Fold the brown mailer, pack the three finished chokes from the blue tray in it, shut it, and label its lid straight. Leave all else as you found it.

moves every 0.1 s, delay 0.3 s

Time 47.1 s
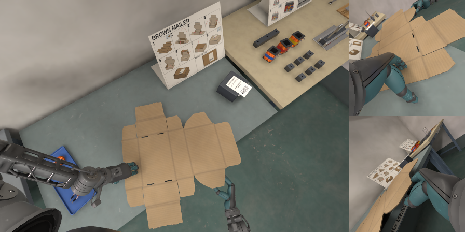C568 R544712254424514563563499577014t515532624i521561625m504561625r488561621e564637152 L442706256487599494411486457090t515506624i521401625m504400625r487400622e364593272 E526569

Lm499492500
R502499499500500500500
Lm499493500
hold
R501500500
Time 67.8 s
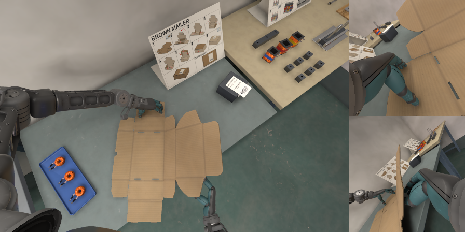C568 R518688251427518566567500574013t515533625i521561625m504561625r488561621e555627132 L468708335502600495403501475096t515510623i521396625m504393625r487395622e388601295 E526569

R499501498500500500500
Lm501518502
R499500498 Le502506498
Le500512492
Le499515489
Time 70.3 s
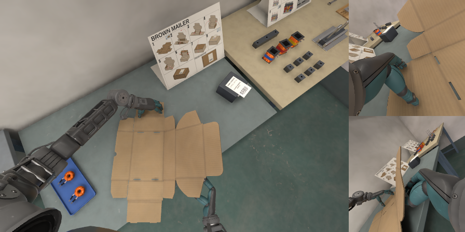C568 R518687251427517566567500574013t515533625i521561625m504561625r488561621e555627132 L468708335504600495403502476096t515510623i521396625m504395625r487395622e401636258 E526569

R498501498 L494508492t500495501i500505500m501514501r500505500e529510489
R496500500500499500500 L494496492t500484503i499507502m501507501e516505493
R494500501500497500500 L493483492t500473503i499512503m501509502e501501496
R495500501 L490473491498501504500t501474502i499513503m500506501
L485472484499502503500t500509499i500498499m500498500
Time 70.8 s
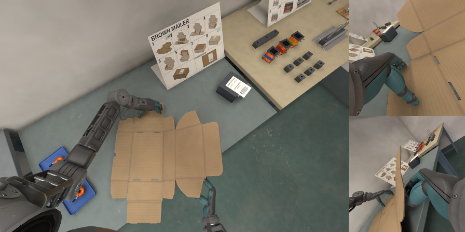C568 R518687252427517566567500574013t515533625i521561625m504561625r488561621e555628133 L467708333502600494403501476089t515505624i521400626m504401625r487399622e414642251 E526569

R499500500 L475483468500503503500t500519498
L466493455500504502500m500496499
L462497450500505501500e471491454
L461498451500505501500e473487453
L462498451500504501500e474483454
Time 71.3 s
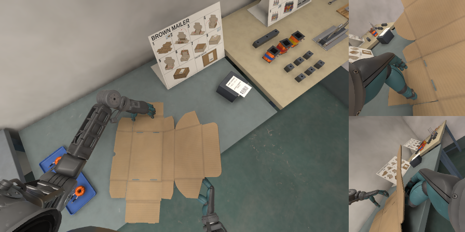C568 R517687252425517564565500576013t515533625i521561625m504561625r488561621e556628134 L454697317497600493402495481088t515505625i521401626m504401625r487400622e404641239 E526569

L462497450499504502500e475479455
L462497450499505502500e478476455
L462498451500505501500e481473456
L462498451500505501500e483470456
L462499451499505502500e487469459
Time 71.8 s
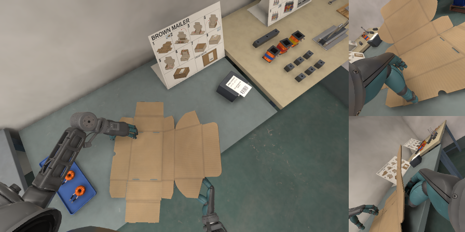C568 R517687252425517564565500576013t515533625i521561625m504561625r488561621e556628134 L436696294494600494401493488090t515506625i521401626m504401625r487400622e390631214 E526569

L464503454499504501500
L469510461500503501500
L482522477500502501500
L494531492
L501530501
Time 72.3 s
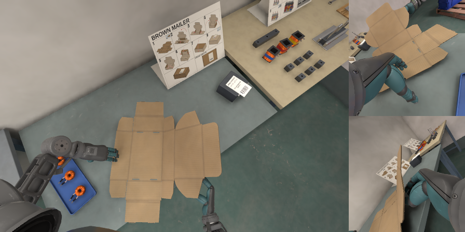C568 R517687252425517564565500576013t515533625i521561625m504561625r488561621e556628134 L417697270492600495400492496090t515506625i521401626m504401625r487400622e384615193 E526569

L500523501
L500513500
Lm498497502
Li500501500m498497502
Lm498497503
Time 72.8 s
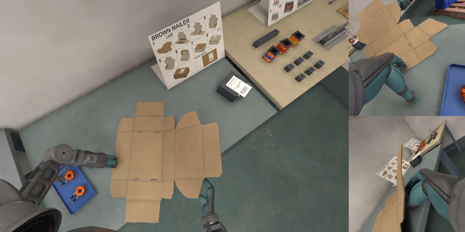C568 R517688252425517564565500576013t515533625i521561625m504561625r488561621e556628134 L416707268494600495400494497089t515506625i521400626m505402623r487400622e386618195 E526569

R498499501500499500500 Lm498496503
R489499503500494500500 L500509499m497495503
R480499506500487500500 L500510499
R478500511500483500500 Lm497494503
R480501515500481500500t501500500 L500510499i501500500
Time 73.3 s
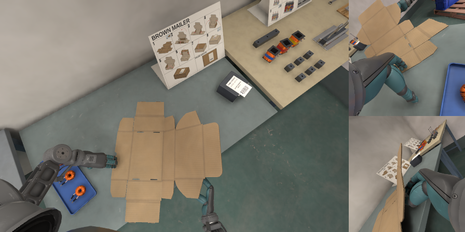C568 R514687252423517562563500578013t515533625i521561625m504561625r488561621e557629135 L416707268495600496400495497089t515506625i521401625m505403624r487400622e386618195 E526569

R481503517500480499500 Lm496493503
R481505517499479499500 Lm496492503
R482507518499479499500
R482509520499480497500t500503499 Li499500500m496491503
R480511520498480494500
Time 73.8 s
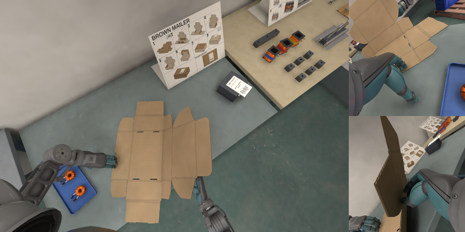C568 R502689258407517532533500594016t515530625i521561625m504561625r488561621e575633155 L416707268496600496400496497088t515506625i522401626m505403625r487400622e386618195 E526569

R478512519497482490500t500504499 Lm497492502
R480511514498491487500
R482507506498500485500
R483505499498503484500 Lm497492501
R484503499499503483500t499499500
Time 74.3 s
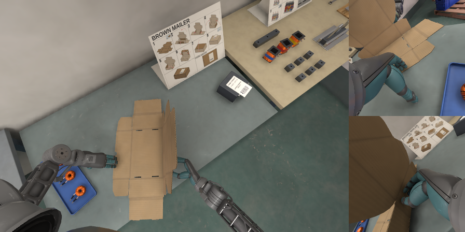C568 R491695267405530503503501600012t515534624i521561625m504561625r488561621e584633183 L416707268496600496400496497090t515506625i521401625m504401626r487400622e386618194 E526569

R485502500499502483500 Lm498492501
R486501500499502485500t500499500
R492500500500501491500
Rt502499501
R499500499500501499500
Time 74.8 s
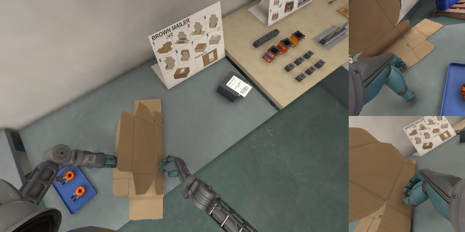C568 R483698267418558506508502600012t513534624i521561625m504561625r488561621e581635182 L415707268496600496400496497090t515506625i521401625m503401625r487400622e386618195 E526569

Lm499493501
Rt502498501
R499499500
R498499501500499498500t503497501
R494498503498497492500
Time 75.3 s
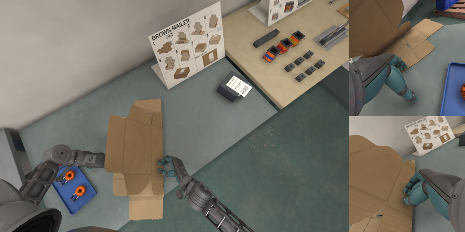C568 R483698267420559506509502600012t514534624i521561625m504561625r488561621e581636182 L415707268496600497400496497090t515506625i521401625m504400625r487400622e386618195 E526569

R491498504497496485500e506495531
R487499502498497481500e498498528 Lm499493502
R485500499498500479500e488504520
R484501498498501479500
R484502498498501480500t502500500
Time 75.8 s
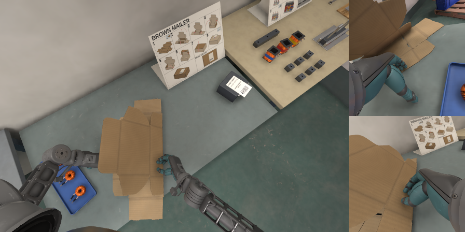C568 R481699268432573501505503600015t515531625i521561625m504561625r488561621e582634191 L415707268496600497400496497090t515506625i521401625m504401625r487400622e386618194 E526569

R484504498499501480500t503500500
R483506498499501481500t505500500
R483509497498501482500i501500500 Lm499490501
R483511496498501486500t507502500i501501501
R485512495498501493500t508504499i501503501e481505507 Lm499488501
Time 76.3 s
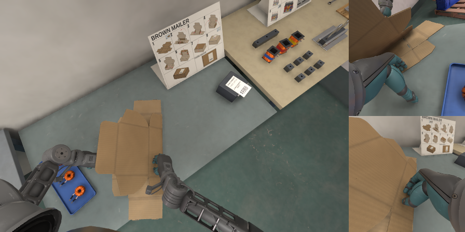C568 R476699268466594500509503600015t512530625i520559624m504561625r488561621e571638199 L416707268496600497400496497088t515506625i521401625m504403625r487400622e385618194 E526569

Ri502504502 Lm499487501
Rt510507499i502505502 Lm499486501
Ri502506503
R488511493499499501500t511509499 Lm499485501
Rt512509499i502507503
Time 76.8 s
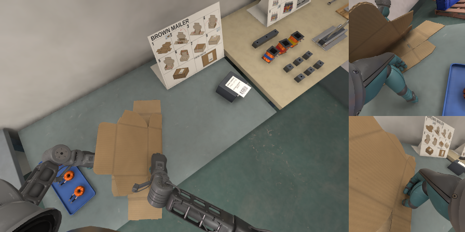C568 R475699269477597500511503599016t511528624i520557624m504561625r488561621e565639203 L416707268496600497400496497088t515506625i521401625m504404625r487400622e385618194 E526569

Rt511509499i503508503 Lm499484501
Rt511508499i503509503
R489510494 Lm499483500
Ri502509503
Rt509504499i502510502
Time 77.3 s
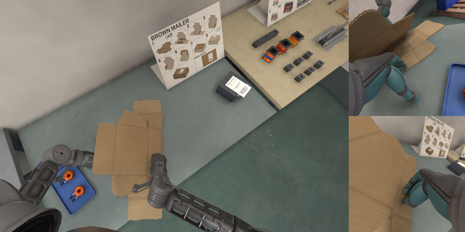C568 R475700269477597500510502599011t514534624i521558625m504561625r488561621e565639203 L416707268496600497400496497089t515506625i521401625m504403625r487400622e385618194 E526569

Lm499483500
Rt508502499
Rt508501500i502510503
Rt508500500
Rt508499500i502510503
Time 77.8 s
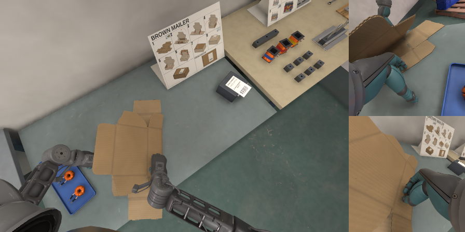C568 R475700268477597500510502599009t516537624i521560625m504561625r488561621e565639203 L416707268496600497400496496089t515506625i521401625m504402625r487400622e385618194 E526569

Ri502511503 Lm499483500
Rt507498501
Rt506497501i502512503
Rt505496501
Rt505495501
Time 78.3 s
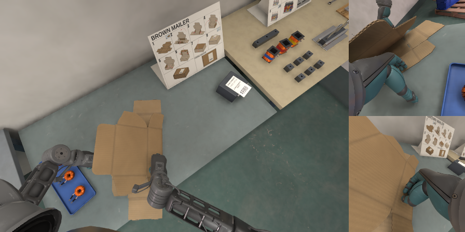C568 R475700268477597500511502599008t517537623i521559625m504561625r488561621e565639203 L415707268496600497400496496089t515506625i521401625m504402625r487400622e385618194 E526569

Rt504494502i502512503
Rt504493502i502513503 Lm499483499
hold
Rt503492502
Rt503491502i502514503
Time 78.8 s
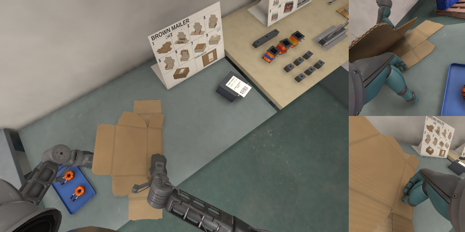C568 R475700268477597500511502599008t517537623i521559625m504561625r488561621e565639203 L415707268496600497400496496090t515506625i521401625m504401625r487400622e385618194 E526569

Rt502490502
hold
Rt502489502i502514503 Lm499484500
Ri502514503
Rt501490503i502514503
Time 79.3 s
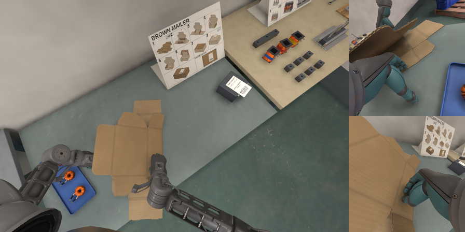C568 R474700268477597500510502599010t517535624i521560625m504561625r488561621e565639203 L415707268496600497400496496090t515506625i521401625m504400625r487400622e385618194 E526569

Lm499485500
Rt501490502
hold
hold
Rt501491502
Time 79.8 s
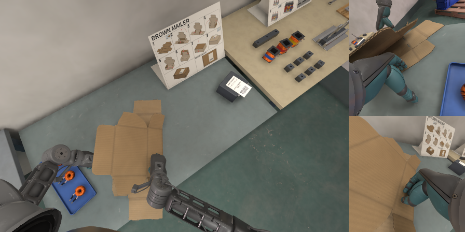C568 R474700268476597500510503599012t516534625i521562626m504561625r488561621e565639203 L415707268496600497400496496090t515506625i521401625m504400625r487400622e386618194 E526569

hold
Ri503512502 Lm499486500
hold
hold
Rt501492501i502510501 Lm499486501
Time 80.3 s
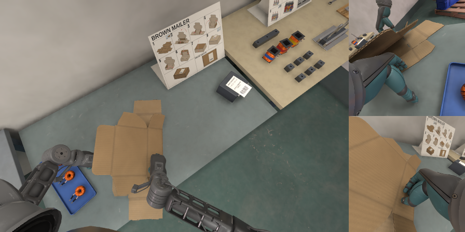C568 R474700268476597500510503599014t515532625i521562626m504561625r488561621e565639203 L415707268496600497400496496090t515506625i521401625m504400625r487400622e386618194 E526569

hold
Lm499487501
Ri501508501
Ri501507501
Ri501506501
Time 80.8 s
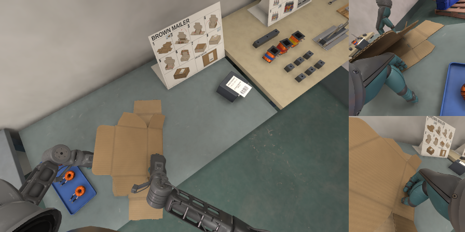C568 R474700268476597500510503599016t515532624i522564626m504561625r488561621e565639203 L415707268496600497400496496090t515506625i521401625m504400625r487400622e386618194 E526569

Rt502493501i501505502
Ri501504502
Ri500503502
hold
Rt502497501i500502501
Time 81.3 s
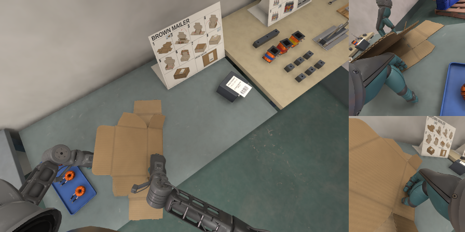C568 R474700268476597500510503599018t515530625i522564626m504561625r488561621e564639203 L415707268496600497400496497090t515506625i521401625m504400625r487400622e386618194 E526569

Rt502498501
Rt503499501i501501501
R500505496499499505500t503500501
R504502497500499512500i501500500
R509500497501498518500t503501500
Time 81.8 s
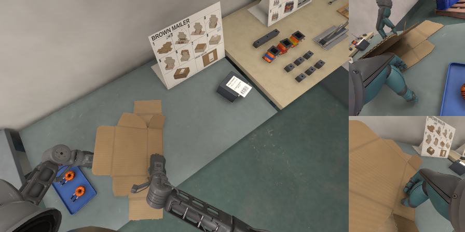C568 R473700268476597500510502599018t515529625i521564627m504561625r488561621e564639203 L415707268496600497400496497090t515506625i521401625m504400625r487400622e386618194 E526569

R513499498501498522500t502501500i500499499
R517498499501499525500i500498499 Lm499489500
R519498500502499526500t500501500i499497499 Lm499490500
R521499500502499526500
R521500500502498526500t499501499 Lm499491500
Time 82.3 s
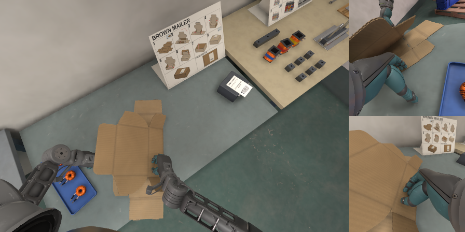C568 R478699268443582501506504600016t517531625i522562626m504561625r488561621e577636195 L415707268496600497400496496091t515506625i521401625m504398625r487400622e386618194 E526569

R521500500503498524500t499501499
R520499500502498521500t498501499 Lm499492501
R518499500501498519500
R517498501500498518500t499500500 Lm499493501
R518496500500498516500
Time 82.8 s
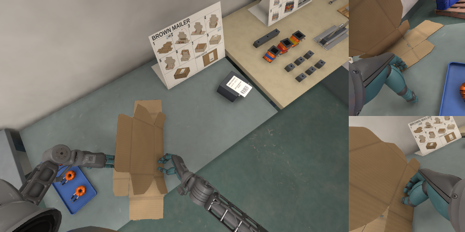C568 R486697268414551500501502600013t516533624i521561625m504561625r488561621e585633188 L415707268496600497400496496091t515506625i521401625m504399625r487400622e386618194 E526569

R519495499500497515500e505496504
R520498498500497514500e502498504
R519504498500498512500e499500503 Lm499493502
R518508498500499509500e496502502 Lm499494502
R516509497499500506500
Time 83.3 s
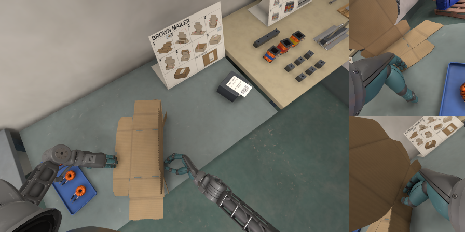C568 R493695268404528497497502600013t515533624i521561625m504561625r488561621e588631190 L415707268496600497400496497091t515506625i521401625m504399625r487400622e386618194 E526569

R512507496499500504500 Lm500494502
R507504497
hold
hold
hold
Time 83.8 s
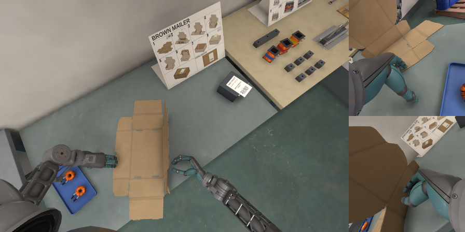C568 R499698267402517496496502600013t515533624i521561625m504561625r488561621e586632191 L415707268496600497400496497090t515506625i521401625m504400625r487400622e386618194 E526569

Lm499494502
hold
R502501499
hold
Lm500495501
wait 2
R505500493500511498500t500488500i500512500m500512500r500512500 L501497497e501500499
R508500486499522497500t500484500i500516500m500514500 L503484498
R509502479498527496500m500514500r500510500 L516478501498497503500
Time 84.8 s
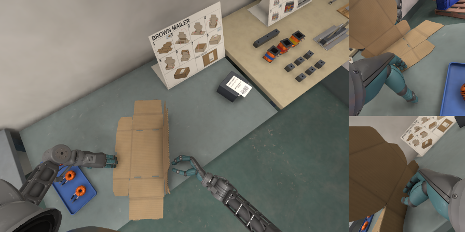C568 R499698267402517496496502600013t515533624i521561625m504561625r488561621e586632191 L415707268496600497400496496090t515506625i521401625m504400625r487400622e386618194 E526569

R507501482498528496500r500507500 L527479508499494502500m500502500
R507501484498528495500r500505500 L543487517500492500500m500505499e506509506
R508502483498528495500 L555495518500490499500e509515511
R507503483498528496500 L559499518500488498500e508517516
R506502483499528496500 L560499519501488498500e511518517
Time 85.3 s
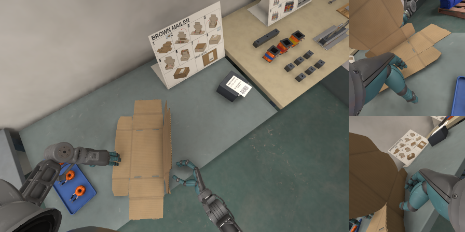C568 R503698261410524537539503592045t515517624i521577625m504577625r488576622e572635157 L426699271493600494401493489091t515506625i521401625m504398626r487400622e387619194 E526569

R505502482498528495500 L558500520501488498500e512519519
R503503481498527495500 L556503518501489497500e514520520
R494505478498521497500 L539517512501492498500e509515519
R486505477499512498500 L520530506
R488504484500505499500 L506531502
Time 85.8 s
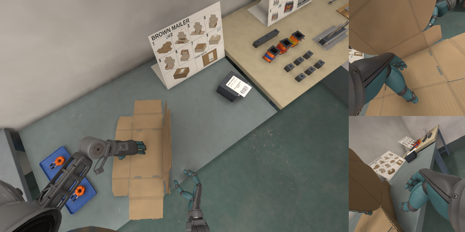C568 R507699253440532574578501563045t515517624i521577625m504577625r488578622e532629135 L457699281497600494405496469090t515506625i521401625m504400625r487400622e393628203 E526569

L502523500500500499500
R500500500500501500500 L499514499
hold
hold
Lm498495503
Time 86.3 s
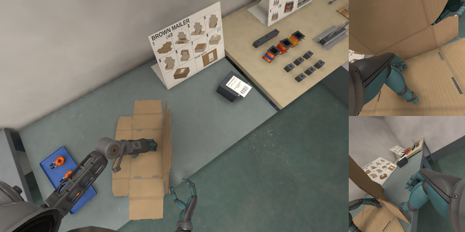C568 R503700247450534580585500553045t515517624i521577625m504577625r488578622e522625133 L463708283502600496406500466088t515506625i521401626m505404623r487400622e395632207 E526569

hold
Li501500500m498494504
R500500499 Lm498493504
Lm498492504
Lm497491503
Li499500500m497490502
Lm497489502
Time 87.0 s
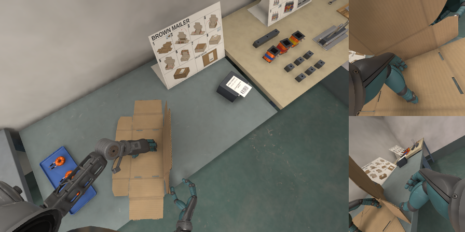C568 R503700247450534580585500553045t515517624i521577625m504577625r488578622e521625133 L463708283502600497406501466088t515506624i521401626m505404625r487400622e395631207 E526569

hold
R499500500 L497512498m497488502
R497500499501500500500 Lm497488501
R492500498 Lm496487501
R487499495 Lm496487501
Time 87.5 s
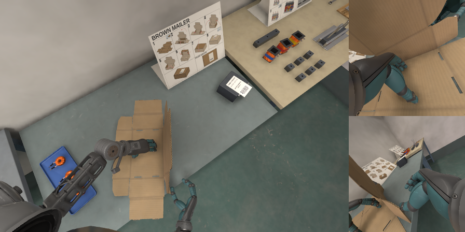C568 R503700247450534580585500553045t515517624i521577625m504577625r488578622e521625133 L463708283503600497406502466088t515506624i521401626m505404626r487400622e395631207 E526569

R483497496 Lm496486501
R480497499499500500500 Lm496486500
R479498503 Lm496486500
R480498507499500499500 Lm496485500
R483498511499500499500t500498500
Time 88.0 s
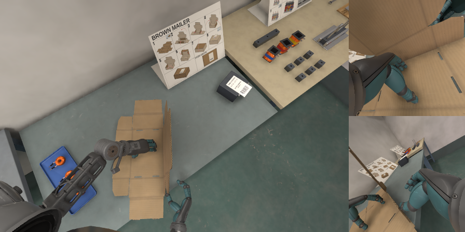C568 R495700246450533580585500553045t515517624i521577625m504577625r488578622e517624133 L463708283503600497406502466089t515506624i521401626m504403625r487400622e395631207 E526569

R485499514499500499500e493504509 Lm497485500
R488499516e499507510
R492500517t501499501e501508511 Lm497485500
R495499519e501508512 Lm497485500
R497500518e502509512
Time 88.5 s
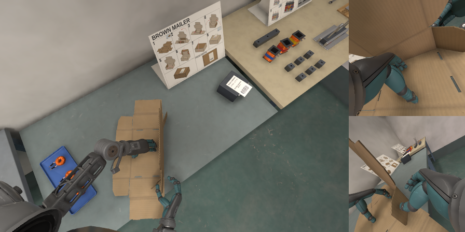C568 R486699251450535579585500553046t514516624i521577625m504577625r488578622e512625138 L463708283503600497406502466089t515506625i521401626m504401625r487400622e395631207 E526569

R499500517t501501500e503508511
R501500516e503507510 Lm497488501
R502500512e501505507 Lt499500500m498488501
R503500506t501501500e500502503
Lm498489501
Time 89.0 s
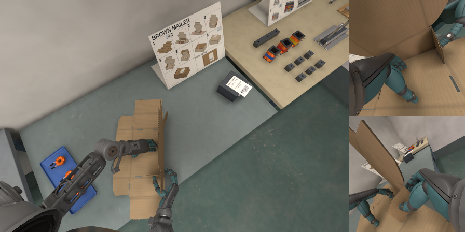C568 R483699260450535579585500553046t515516625i521577625m504577625r488578622e513629144 L463708283503600497406501466090t515506625i521401626m503399625r487400622e395631207 E526569

hold
Lm498491500
Rt501501499 Lm498492500
Lt500501499m499492500
R502500501t501502499 Lm499493501
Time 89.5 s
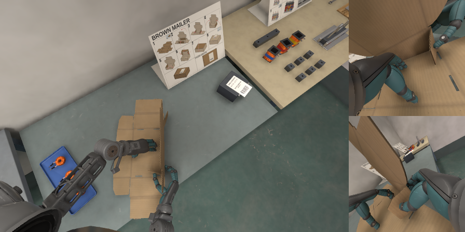C568 R484699261450535579585500553046t515516625i521577625m504577625r488578622e513630144 L463708283503600497406502466091t515505625i521401626m503398625r487400622e395631207 E526569

Lm499494501
hold
Rt500501500 Lm499495501
Rt500501501 Lt500500501m499495502
R502500501t500500501i500494500m500494500r500494500 Lm499496502
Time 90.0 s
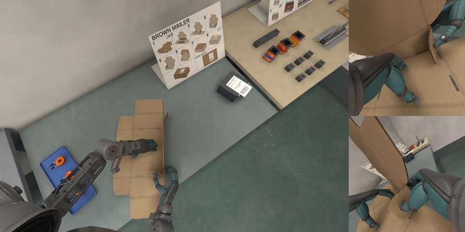C568 R484699261450535579585500553045t516517624i521577625m504577625r488578622e513630144 L463708283503600497406502465091t515506624i521401626m504398625r487400622e395631207 E526569

R504500506t499499500i500488500m500488500r500488500 Lt500499501
R505501510i500491500m500488500r500488500e504505506 Lm499496502
R505501511t500506500i500500499m500502500r500497500e505506507
R504500509t501512499i500503500m500505500e505505506
R504500507t500513499i500499499m500503499r500502500e504504505 Lm499497502
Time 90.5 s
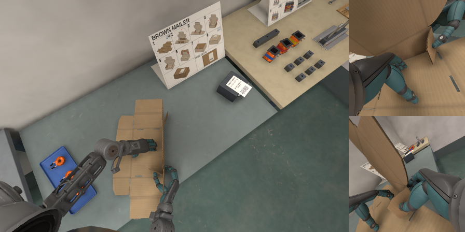C568 R485699263450535579585500553039t515514624i521568626m504567625r488567622e514631146 L463708283503600497406502465091t515506625i521401626m504399625r487400622e395631207 E526569

R504501506t500510498i500496499r500498500e505504504
R504501505t500508499i500494499m500497500r500497500e505503503 Lt501499499
R504500503t500507499i500495500m500497500r500497500e505503502
R504500502t501505500i500497500r500498500e506502501 Lm499498502
R504500502t501504500i500497500m500497500r500497500e506503501
